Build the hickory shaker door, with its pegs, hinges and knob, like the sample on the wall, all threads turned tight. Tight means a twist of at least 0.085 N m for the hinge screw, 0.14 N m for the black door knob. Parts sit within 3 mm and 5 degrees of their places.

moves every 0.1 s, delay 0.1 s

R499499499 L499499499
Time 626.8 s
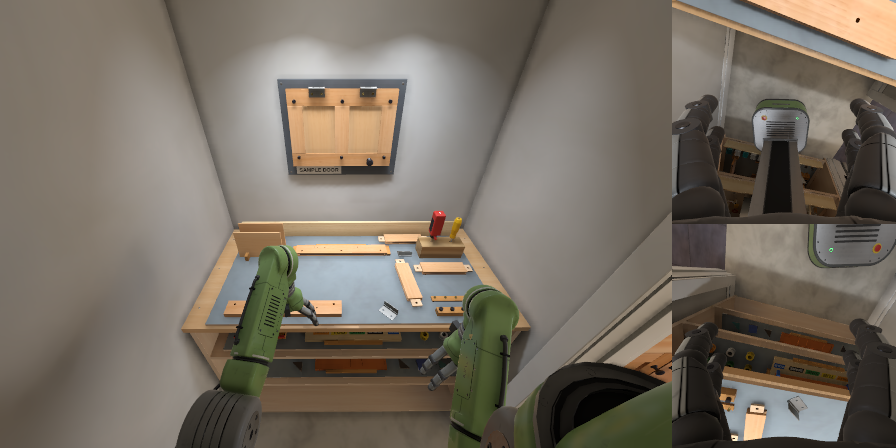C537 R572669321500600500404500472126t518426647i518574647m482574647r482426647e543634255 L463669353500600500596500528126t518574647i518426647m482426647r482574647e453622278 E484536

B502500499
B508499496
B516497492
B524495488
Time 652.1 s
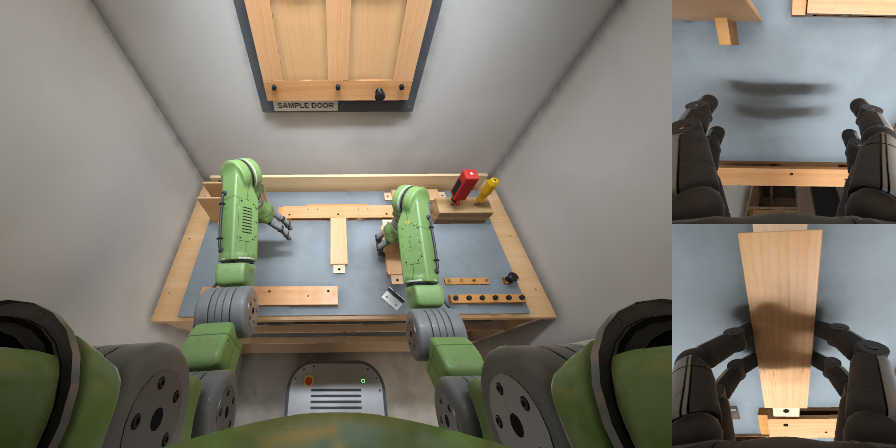C557 R544686347500600500400500498049t519467646i518532646m482532646r482467646e546634271 L440671353500600500600500501126t518574647i518426647m482426647r482574647e445624278 E500556

R500506505
R500506508
R500503509
R500500510
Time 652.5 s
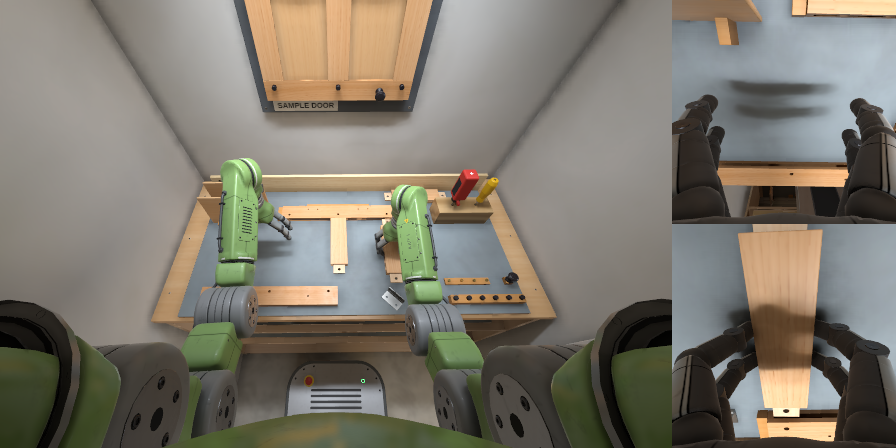C557 R544689350500600499400500499049t519467646i518532646m482532646r482467646e546634273 L440671353500600500600500501126t518574647i518426647m482426647r482574647e445624278 E500556

R500499511
R500498512
R500499512
R500499510
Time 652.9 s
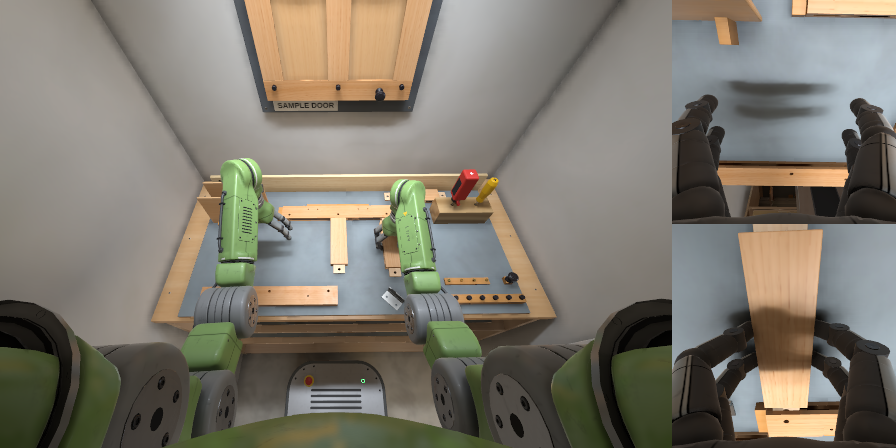C557 R544689355501600499400501499049t519467646i518532646m482532646r482467646e546632278 L440671354500600500600500501126t518574647i518426647m482426647r482574647e445624278 E500556

R500499507
R500499504
R500499501
hold
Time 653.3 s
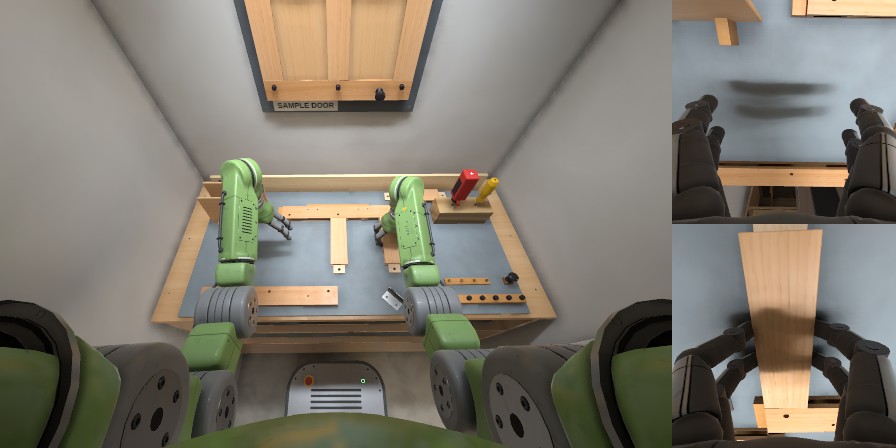C557 R544689358501600499400501499049t519467646i518532646m482532646r482467646e546631281 L440671353500600500600500501126t518574647i518426647m482426647r482574647e445624278 E500556

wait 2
Rt500517496i500474493m500475493r500525493
Rt500501500i500499500m500499500r500501500
Rt500499500i500501500m500501500r500499500
Rt500499500i500501500m500501500r500499500
R500500500500501500500t500499500i500501500m500501500r500499500
Rt500498500i500501500m500501500r500498500
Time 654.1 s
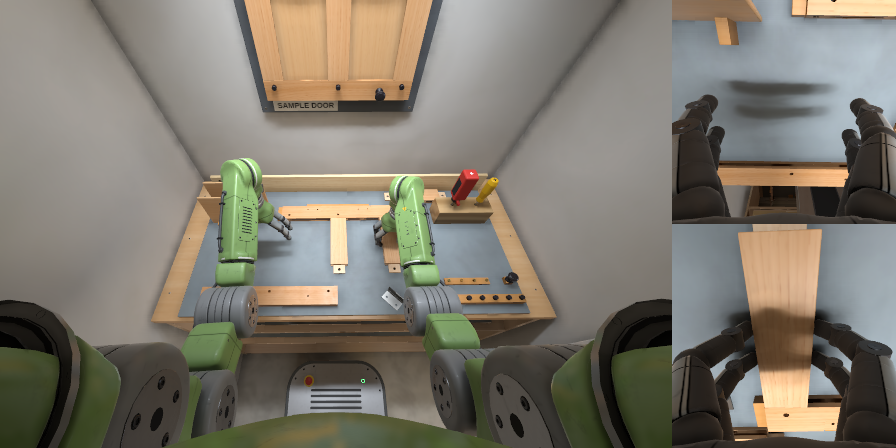C557 R544689358501600500400501499054t519464646i518535646m482535646r482465646e546631281 L440671354500600500600500501126t518574647i518426647m482426647r482574647e445624278 E500556

R500499499t500491500i500509500m500509500r500492500
Rt500491500i500509500m500510500
Rt500495500m500507500
Ri500503500
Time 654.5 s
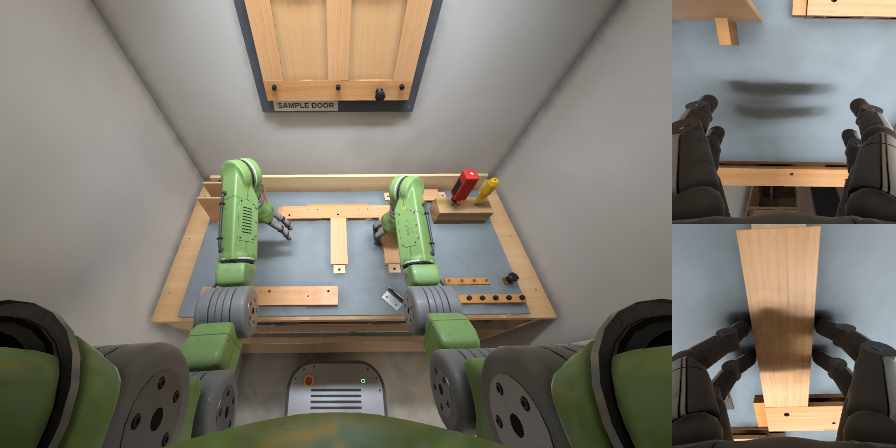C557 R544689358501600499400501500068t519457646i518541646m482542646r482459646e546631281 L440671353500600500600500501126t518574647i518426647m482426647r482574647e445624278 E500556

R501493499t500498500i500503500m500502500r500497500
R501483499
R502479500500503500500t500506500i500494500m500494500r500507500
R505484503500509500500t499513500i500488500m500488500r500513500
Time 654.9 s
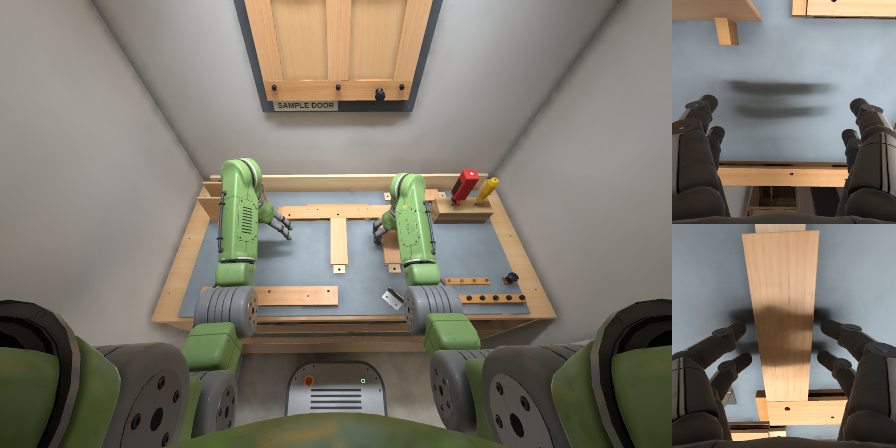C557 R545686358501600500400501499074t519455646i518545646m482545646r482455646e546630281 L440671353500600500600500501126t518574647i518426647m482426647r482574647e445624278 E500556

R508491505500514500500i500488500m500488500
R510496507500516500500t500512500i500488500m500488500r500512500
R510498508500517500500t500511500i500488500m500488500r500511500
R510499507500518500500t500511500i500488500m500488500r500511500
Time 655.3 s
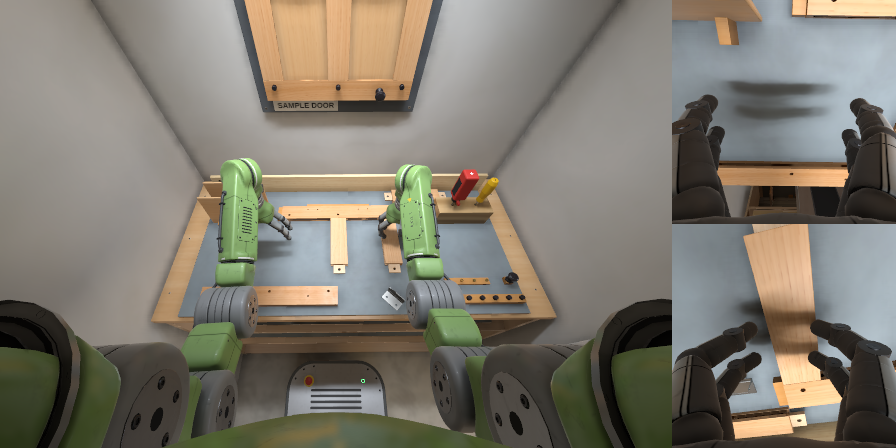C557 R548681361501600500402501518049t518468646i518533647m482533646r482468646e547628284 L440671353500600500600500501126t518574647i518426647m482426647r482574647e445624278 E500556

R511498507500518500500t500507499i500488498m500489498r500511498
R511498507501517500500t500500501i500499500m500499500r500500501
R510498507501517500500t500501500i500497500m500498500r500502500
R511499507500518500500t500513496i500483494m500483494r500517494
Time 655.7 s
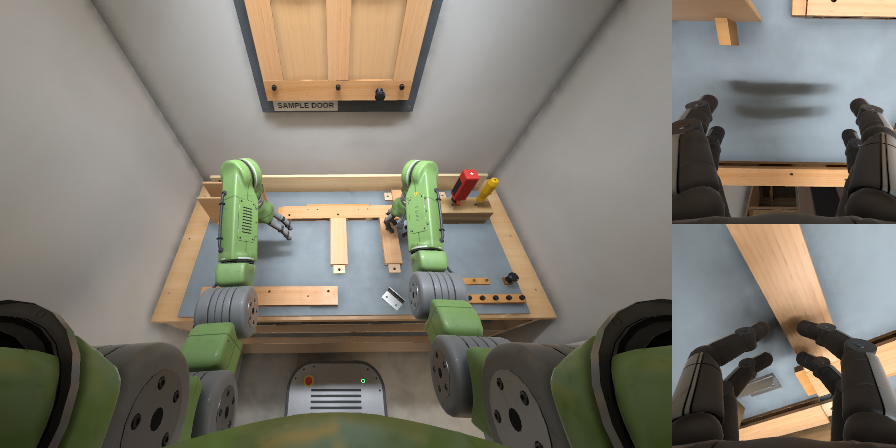C557 R552681364500600499408501540026t518478646i518520646m482521646r482479645e549627288 L440671353500600500600500501126t518574647i518426647m482426647r482574647e445624278 E500556

R511498508500518500500t500502500i500499500m500499500r500501500
R510498507500517500500t500505499i500493498m500493498r500507498
R510498507501517500500t500494502i500509503m500509503r500491503
R511498507501517500500r500494502
